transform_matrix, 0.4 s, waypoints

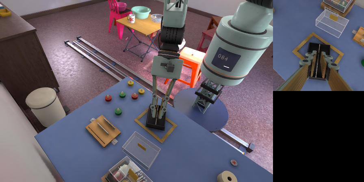R 690 -74 42, 49 30 -82, 52 -85 0, 15. Camera 1066 104 588, -54 -44 -72, -68 73 6
matrix: 0.701 0.522 0.486 0.690 0.426 -0.853 0.301 -0.074 0.572 -0.004 -0.820 0.042; gripper: 0.015

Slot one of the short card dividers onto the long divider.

matrix: 0.706 0.511 0.491 0.691 0.417 -0.860 0.295 -0.075 0.572 -0.003 -0.820 0.058
